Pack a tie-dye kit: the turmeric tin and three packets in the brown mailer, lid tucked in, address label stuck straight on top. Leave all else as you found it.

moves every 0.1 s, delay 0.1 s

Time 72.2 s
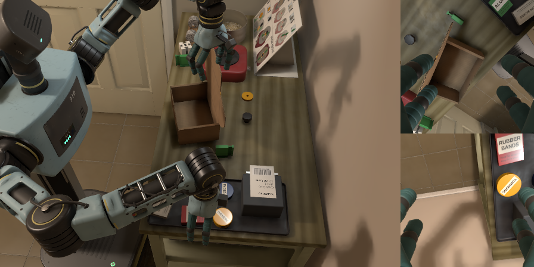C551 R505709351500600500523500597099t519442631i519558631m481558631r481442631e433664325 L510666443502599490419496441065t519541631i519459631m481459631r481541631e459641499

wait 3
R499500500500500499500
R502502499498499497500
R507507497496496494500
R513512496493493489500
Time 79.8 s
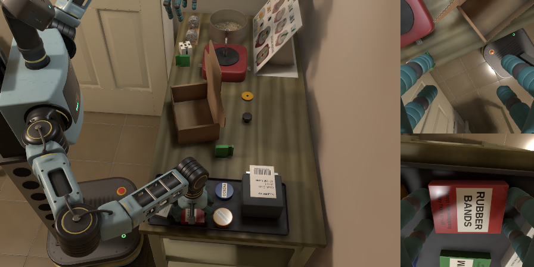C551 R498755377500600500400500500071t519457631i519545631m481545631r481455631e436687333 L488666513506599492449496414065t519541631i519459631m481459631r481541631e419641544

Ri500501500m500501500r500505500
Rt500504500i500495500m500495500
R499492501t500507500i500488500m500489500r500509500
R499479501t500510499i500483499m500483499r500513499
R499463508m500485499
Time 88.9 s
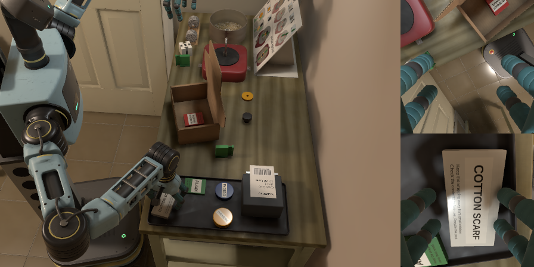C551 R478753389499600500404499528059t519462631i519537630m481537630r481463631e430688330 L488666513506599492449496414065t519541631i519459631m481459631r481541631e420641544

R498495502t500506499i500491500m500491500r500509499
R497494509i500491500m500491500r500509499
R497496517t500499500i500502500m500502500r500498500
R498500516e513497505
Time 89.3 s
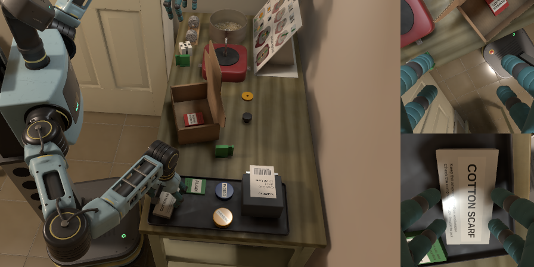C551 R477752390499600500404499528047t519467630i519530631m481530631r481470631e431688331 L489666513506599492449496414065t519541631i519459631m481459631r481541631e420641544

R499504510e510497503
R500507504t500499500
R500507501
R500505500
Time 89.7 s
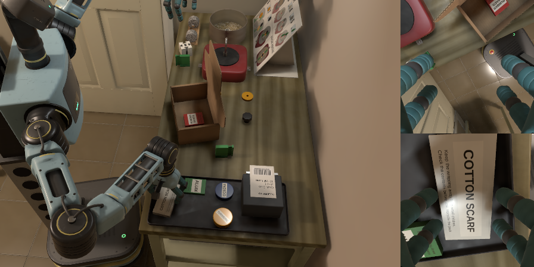C551 R477753394500600500404500528056t519464631i519536631m481536631r481464631e434687332 L488666513506599492449496414065t519541631i519459631m481459631r481541631e419641544

hold
R500501500
hold
hold
hold
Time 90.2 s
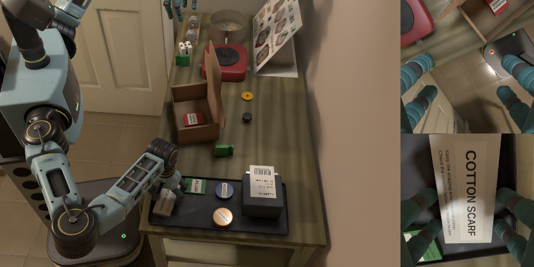C551 R478754394500600500404500528056t519464631i519536631m481536631r481464631e434687332 L488666513506599492449496414065t519541631i519459631m481459631r481541631e419641544

Rt500505500i500495500m500495500r500505500
hold
Rt500505500i500495500r500505500
Rt500502500m500496500r500504499
Rt500505499i500491499m500490499r500509498
Rt500509498i500485497m500485497r500514497
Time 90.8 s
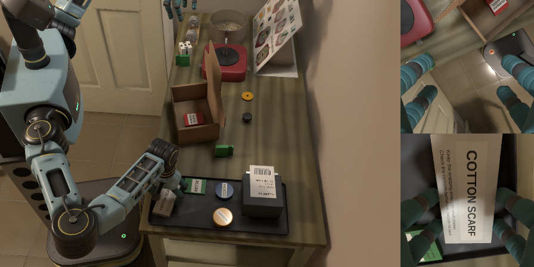C551 R478754394500600500404500528051t519466631i519534631m481534631r481467631e434687332 L488666513506599492449496414065t519541631i519459631m481459631r481541631e419641544

R499492501m500486498
R499479501i500486498
R500463507500499500500t500507499i500487498
R503450516500498500500
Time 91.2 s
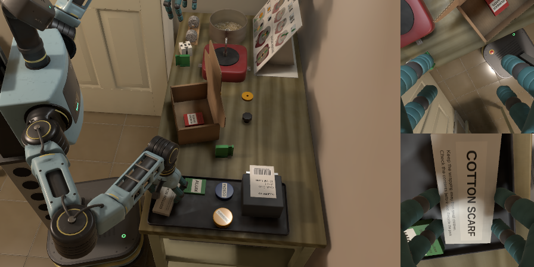C551 R478751394500600500404500528048t519468630i519532631m481532631r481468631e434687332 L488666513506599492449496414065t519541631i519459631m481459631r481541631e419641544

R506449531500495500500
R510456546500493500500
R513467558500491500500e549481538
R514475565500490500500
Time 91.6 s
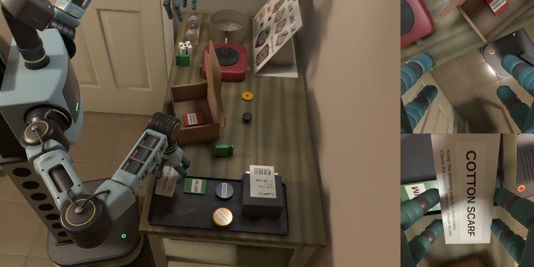C551 R480735404500600500403500523048t519468630i519532631m481532631r481468631e441683336 L488666513506599492449496414065t519541631i519459631m481459631r481541631e419641544

R514482568500489500500
R514486570500489500500
R514490571501488500500
R514493571501488499500
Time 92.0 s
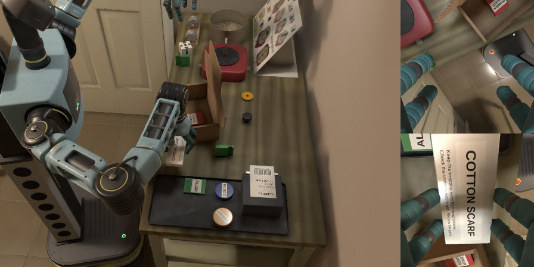C551 R486729426500600499401500510048t519468630i519532631m481532631r481468631e457677353 L488666513506599492449496414065t519541631i519459631m481459631r481541631e419641544

R513496572501489499500
R513498572501489499500
R513499572501489499500
R514500571501489499500
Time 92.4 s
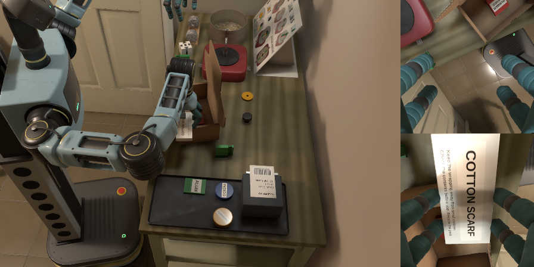C551 R490728450499600499400499497047t519468630i519531631m481532631r481468631e468676374 L488666513506599492449496414065t519541631i519459631m481459631r481541631e419641544

R514507568501489499500
R513519563501490499500
R511535549501492499500
R508550531
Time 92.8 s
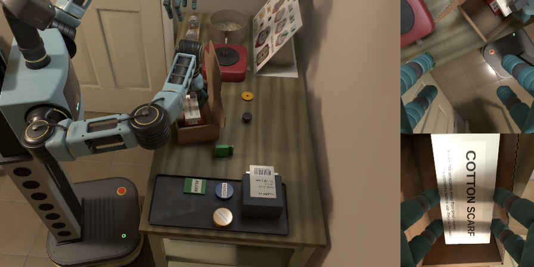C551 R495731472499600499401499485047t519468630i519531631m481532631r481468631e470677398 L488666513506599492449496414065t519541631i519459631m481459631r481541631e419641544

R505555514
R503549504
R501535499
R500520498501500499500
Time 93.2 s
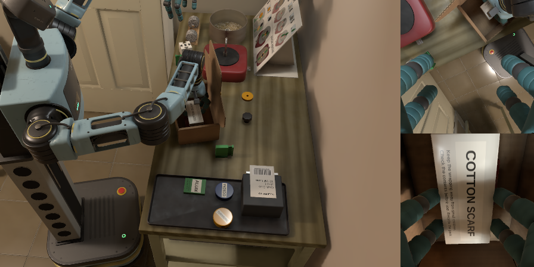C551 R497747478500600499402499483047t519468630i519531631m481532631r481468631e470685407 L488666513506599492449496414065t519541631i519459631m481459631r481541631e419641544

hold
hold
hold
hold
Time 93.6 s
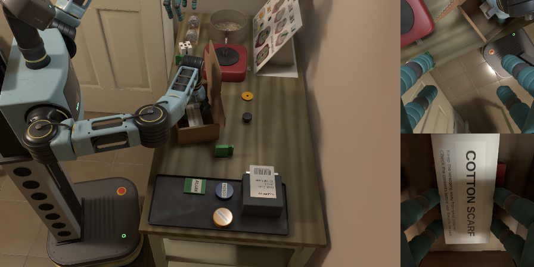C551 R497751478500600500402500483047t519468630i519531631m481532631r481468631e470687407 L488666513506599492449496414065t519541631i519459631m481459631r481541631e419641544

hold
hold
R499499498
hold
hold
R499499498
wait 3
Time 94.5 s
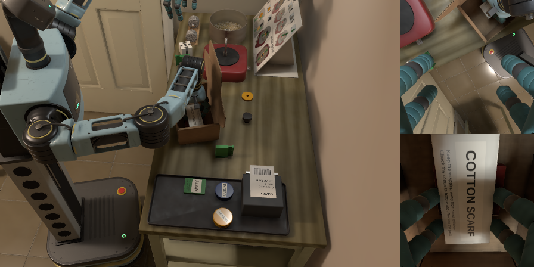C551 R497751477500600500402500483047t519468630i519531631m481532631r481468631e470687406 L488666513506599492449496414065t519541631i519459631m481459631r481541631e419641544

R499498499t500505500i500491499m500491499r500509499
R499495499t500502500i500497500m500497500r500503500
R498487499t500499500i500501500m500501500r500499500
R498476499t500497500i500503500m500503500r500497500
R497459498t500495500i500505500m500505500r500495500
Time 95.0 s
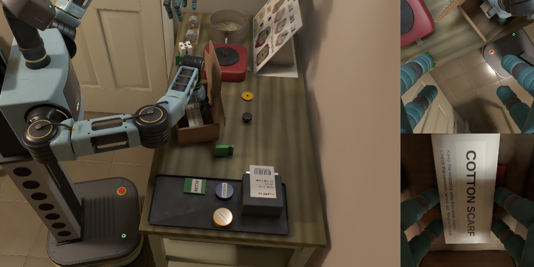C551 R497749477500600500402500483050t519467631i519533631m481533631r481467631e470686406 L488666513506599492449496414065t519541631i519459631m481459631r481541631e419641544

R497447495t500483500i500518500m500517500r500483500
R497448481500502500500t500482500i500519500m500519500r500482500e500473481
R498457464500503500500t500487500i500514500m500514500
R500473448500505500500t500495500
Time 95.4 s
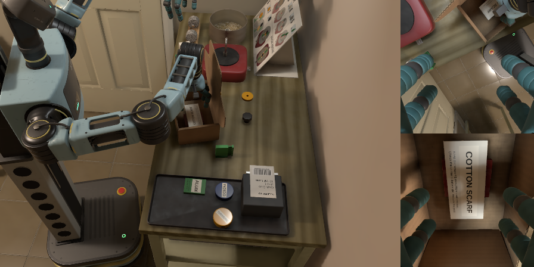C551 R496735476501600500401501483078t519452631i519546632m481546632r481454631e470679404 L488666513506599491449496414065t519541631i519459631m481459631r481541631e419641544

R501486437500506501500t500499500
R502495431500507501500
R502499430499507501500
R502501429499507501500
